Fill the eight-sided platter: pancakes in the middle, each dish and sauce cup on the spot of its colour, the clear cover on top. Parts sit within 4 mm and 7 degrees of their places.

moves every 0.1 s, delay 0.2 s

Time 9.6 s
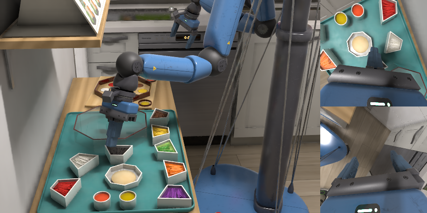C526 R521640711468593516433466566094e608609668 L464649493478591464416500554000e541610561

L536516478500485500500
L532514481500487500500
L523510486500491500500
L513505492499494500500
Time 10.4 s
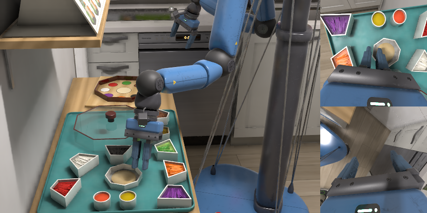C526 R521640711468593516433466566094e608609668 L485659480489591459404500527018e546611562

L499512498
L498514497
L499514497
L499511498
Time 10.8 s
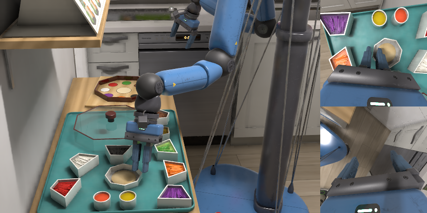C526 R521640711468593516433466566094e608609668 L484661480489591459404500527018e546611561

L499507499500500500482
L500503499
hold
hold
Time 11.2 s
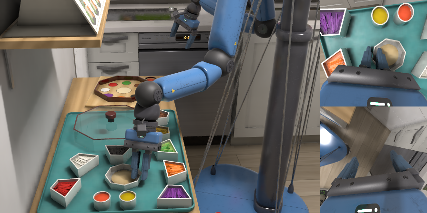C526 R521640711468593516433466566094e608609668 L484666479489591459404500527018e546611561

hold
hold
L500498500
L498486501
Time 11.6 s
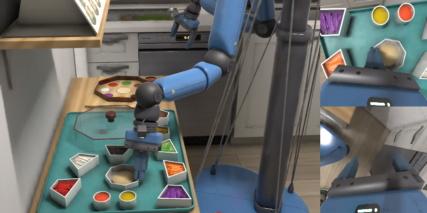C526 R521640711468593516433466566094e608609668 L484667479489591459404500527002e546611560

L494473503500502500500
L480464511500508501500
L466463521500513501500
L457473531500516500500
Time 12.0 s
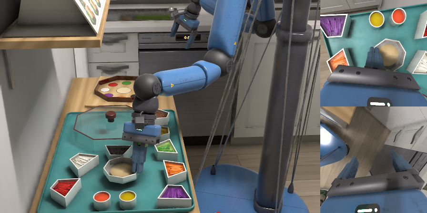C526 R521640711468593516433466566094e608609668 L482659480488591460404500529002e545611560

L453486539500517500500
L454494545500517500500
L457498549501516500500
L462500552501515501500
